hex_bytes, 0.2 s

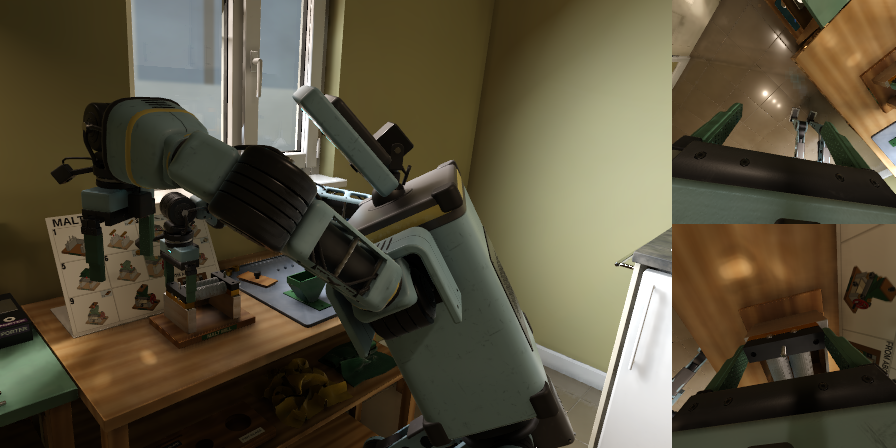R -352 512 1102, 0 100 0, -69 0 72, 100. L -317 289 719, 0 100 0, 23 0 97, 110. Base. Camera 627, 2 28 96, 100 -7 0

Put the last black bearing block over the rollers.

800800806800800800000800800800800800800000800800800
